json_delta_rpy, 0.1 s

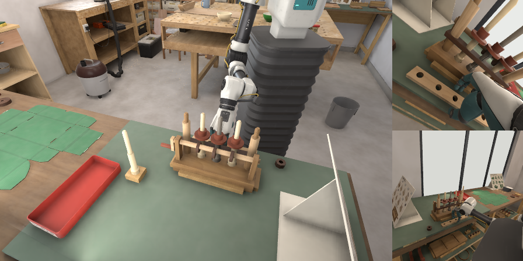R 440 -323 38, 0 -1 -100, 95 -32 1, 47, tips 15 17 124, 23 77 125, 7 81 126, -10 40 66, -21 39 59. Base. Camera 1037 -431 607, -76 0 -65, -1 100 1

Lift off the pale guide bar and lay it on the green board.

{"arm": {"position": {"x": 3.2, "y": 2.0, "z": 16.9}, "rotation": {"roll": 0.0, "pitch": -0.1, "yaw": 1.4}, "grip": 0.49, "middle": {"middle_x": 0.0, "middle_y": -4.0, "middle_z": -0.2}}}
